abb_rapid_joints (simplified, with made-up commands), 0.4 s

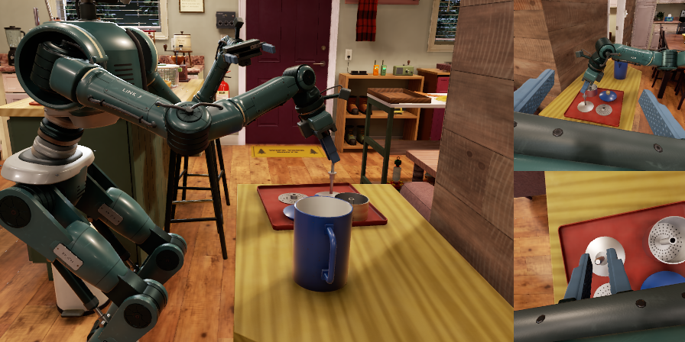R joints 67 17 -55 72 -134 84 30, 645 -95 114, 44 10 -89, 22 -98 0, 20. L joints 28 29 14 122 -83 78 -37, 435 184 340, 42 -90 -7, -89 -40 -24, 110. Torso joints 255. Base. Camera 502 -1143 399, -4 95 -30, 100 4 1
T_ROB_R: MoveAbsJ [67.4,16.8,-55.2,71.9,-134.0,84.2,29.5], v10, fine, tool0;
T_ROB_R: g_MoveTo 20.3;
T_ROB_L: MoveAbsJ [27.7,29.5,14.1,122.1,-82.5,77.9,-37.3], v10, fine, tool0;
T_ROB_L: g_MoveTo 110.0;
Set_torso [255.0];
Set_base [0.0,0.0,0.0];

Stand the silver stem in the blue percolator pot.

T_ROB_R: g_MoveTo 0.4;
